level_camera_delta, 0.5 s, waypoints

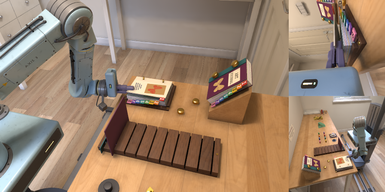R -84 565 676, 99 2 -14, -4 99 -11, 2. Base. Camera 611, -4 66 75, 100 6 0

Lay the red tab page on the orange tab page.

R494500501501500500516
